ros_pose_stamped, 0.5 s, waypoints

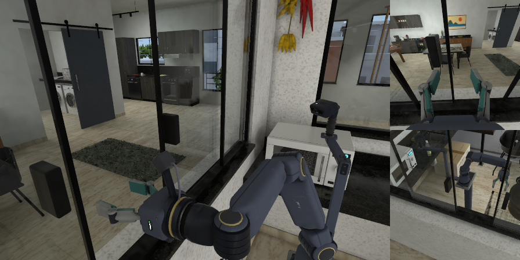R 473 398 1432, 100 -1 -8, -1 -100 0, 67. Camera 166 632 1691, 48 -81 -34, -87 -50 -2
pose: {position: {x: 0.4732, y: 0.3983, z: 1.4317}, orientation: {x: 0.736, y: -0.005, z: 0.677, w: 0.001}}
gripper: {position: 0.0670}

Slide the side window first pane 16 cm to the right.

pose: {position: {x: 0.5082, y: 0.4687, z: 1.4431}, orientation: {x: 0.641, y: 0.000, z: 0.767, w: 0.003}}
